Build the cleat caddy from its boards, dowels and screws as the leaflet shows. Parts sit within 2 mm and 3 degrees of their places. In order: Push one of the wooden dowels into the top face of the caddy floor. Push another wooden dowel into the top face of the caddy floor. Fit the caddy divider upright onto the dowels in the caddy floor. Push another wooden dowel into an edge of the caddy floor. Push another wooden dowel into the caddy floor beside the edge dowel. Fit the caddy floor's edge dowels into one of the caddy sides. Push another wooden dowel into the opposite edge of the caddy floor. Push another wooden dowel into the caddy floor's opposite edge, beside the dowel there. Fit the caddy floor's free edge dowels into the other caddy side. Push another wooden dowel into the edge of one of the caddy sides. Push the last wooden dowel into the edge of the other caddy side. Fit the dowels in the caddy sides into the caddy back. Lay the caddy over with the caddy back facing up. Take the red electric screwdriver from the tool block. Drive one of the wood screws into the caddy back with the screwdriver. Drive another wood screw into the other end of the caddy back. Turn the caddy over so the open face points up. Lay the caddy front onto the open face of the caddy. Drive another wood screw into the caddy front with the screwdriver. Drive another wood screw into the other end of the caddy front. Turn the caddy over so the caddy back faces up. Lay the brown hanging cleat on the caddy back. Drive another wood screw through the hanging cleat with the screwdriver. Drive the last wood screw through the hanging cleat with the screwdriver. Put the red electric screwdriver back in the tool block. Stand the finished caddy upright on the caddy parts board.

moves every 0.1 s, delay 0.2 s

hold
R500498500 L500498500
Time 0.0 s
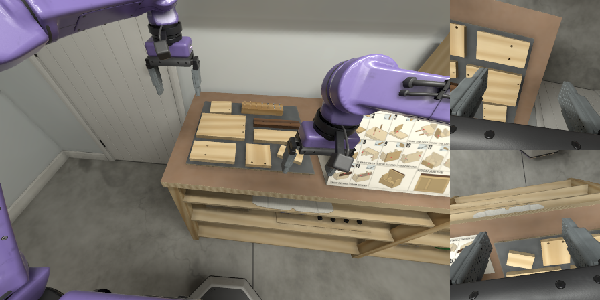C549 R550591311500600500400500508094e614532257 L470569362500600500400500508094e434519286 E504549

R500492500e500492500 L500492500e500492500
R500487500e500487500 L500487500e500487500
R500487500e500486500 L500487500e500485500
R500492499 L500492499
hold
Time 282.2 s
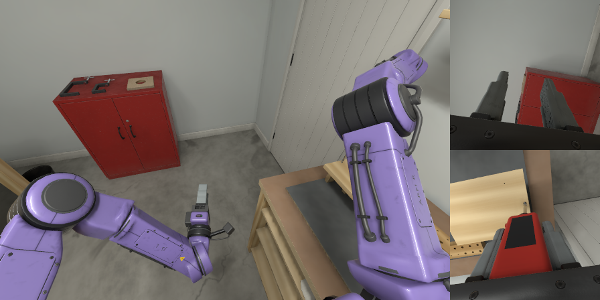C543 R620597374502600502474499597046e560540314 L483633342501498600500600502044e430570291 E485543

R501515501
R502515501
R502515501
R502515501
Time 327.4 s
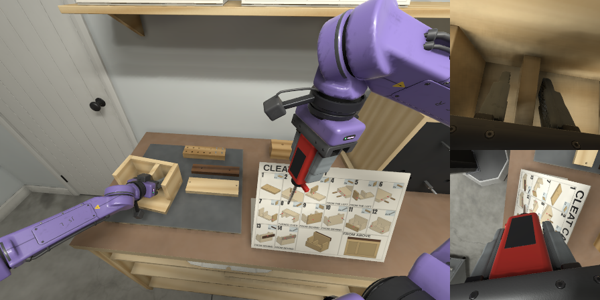C543 R540569309501600500475500597046e614545284 L432649364519560578403499524040e377590253 E485543

L475453480487492490500
L476456491481488486500
L478455497476485484500
L484458498471480483500e506472514
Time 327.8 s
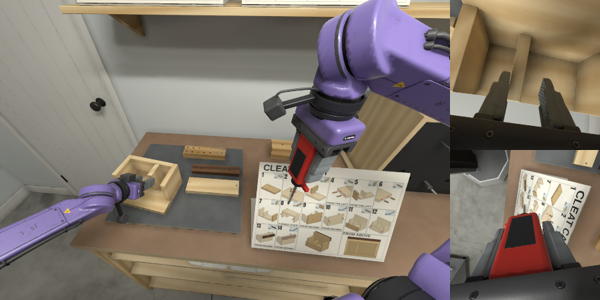C543 R540569309501600500475500597046e614545285 L425636356518564575402507518040e371580245 E485543

L490459499467475483500
L497461500465469484500
L503464501465464487500
L510470502467459490500
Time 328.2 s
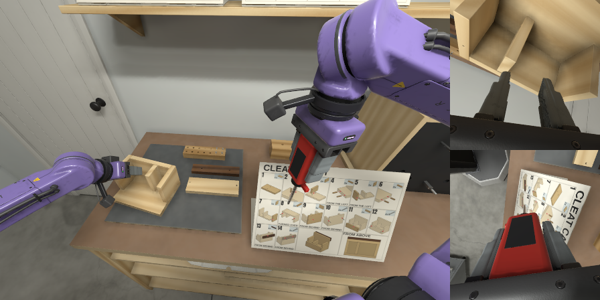C543 R540569309501600500475500597046e614545285 L419622356516583553405527485040e375571251 E485543

L515474502470455493500e540464545
L521481503473451495500e545467543
L526487503477448497500e548472541
L533495503480446497500e550476538
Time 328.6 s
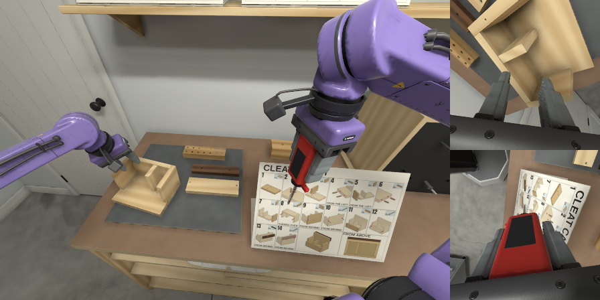C543 R540569309501600500475500597046e614545284 L422614356508595529422524442040e386560264 E485543

L538501503483445498500e551482534
L543509502486448497500e548489530
L545515501489453498500e543495525
L541518500493465498500e533500519
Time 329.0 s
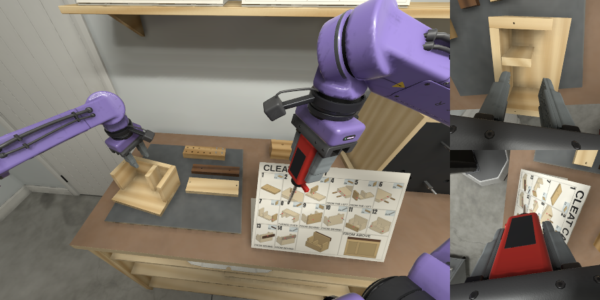C543 R540569309501600500475500597046e614545284 L432612357500600509470508405040e402553276 E485543

L535518500496478499500
L522514499
L512508499
hold
